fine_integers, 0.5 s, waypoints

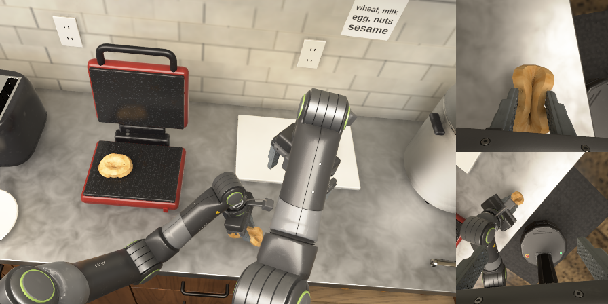R 609 75 466, 0 0 -100, 0 -100 0, 110. L 617 154 89, 18 -30 -94, -86 -50 -1, 33. Camera 197 -105 1137, 43 39 -81, 74 -67 8
60883,7521,46598,31396,-7,-53,11000,61739,15362,8860,25396,-14636,4670,3279

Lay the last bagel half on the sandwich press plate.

60904,7543,46607,31390,-7,-49,11000,61087,18648,11487,25155,-14528,5371,3192
